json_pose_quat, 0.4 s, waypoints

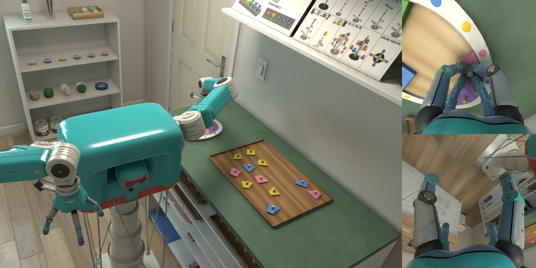R 341 -245 323, 0 0 -100, 0 100 0, 126, tips 0 -73 123, 72 0 123, 0 72 123, -72 0 123. L -387 597 36, -1 0 -100, -93 36 1, 14, tips 0 15 123, 13 0 122, 0 -13 122, -15 0 123. Base. Camera 1044 -318 1094, -69 44 -57, 48 87 9
{"right": {"position": [0.341, -0.245, 0.323], "rotation": [0.000, 0.001, -1.000, -0.002], "gripper": 0.126, "thumb": [0.000, -0.073, 0.123], "index": [0.072, 0.000, 0.123], "middle": [0.000, 0.072, 0.123], "ring": [-0.072, 0.000, 0.123]}, "left": {"position": [-0.387, 0.597, 0.036], "rotation": [0.005, 0.564, -0.826, -0.005], "gripper": 0.014, "thumb": [0.000, 0.015, 0.123], "index": [0.013, 0.000, 0.122], "middle": [0.000, -0.013, 0.122], "ring": [-0.015, 0.000, 0.123]}, "base": [0.000, 0.000, 0.000]}

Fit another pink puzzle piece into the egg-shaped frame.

{"left": {"position": [-0.359, 0.597, 0.066], "rotation": [0.005, 0.575, -0.818, -0.005], "gripper": 0.020, "thumb": [0.000, 0.017, 0.123], "index": [0.016, 0.000, 0.123], "middle": [0.000, -0.017, 0.123], "ring": [-0.017, 0.000, 0.123]}}
